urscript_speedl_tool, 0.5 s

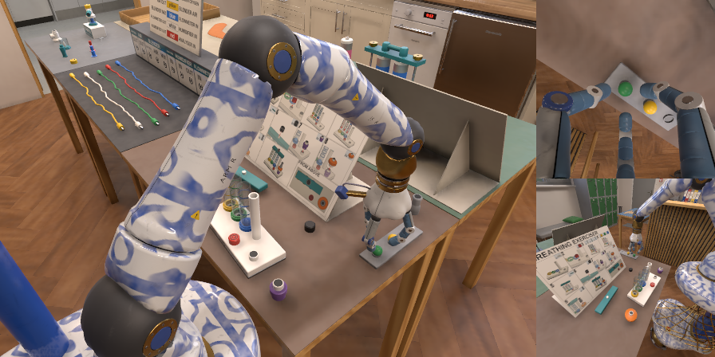R 219 599 552, -1 100 -1, 67 1 74, 41, tips 0 -29 146, 25 14 147, -25 14 146. Base. Camera 658, -2 61 79, 100 3 0

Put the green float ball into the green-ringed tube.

speedl(in_tool([-0.003, 0.001, 0.019, 0.00, 0.00, 0.00]), a=5)
rq_move(190)
set_thumb([0.000, 0.008, 0.000])
set_index([-0.007, -0.004, 0.000])
set_middle([0.008, -0.004, 0.000])
set_base([0.000, 0.000, 0.000])
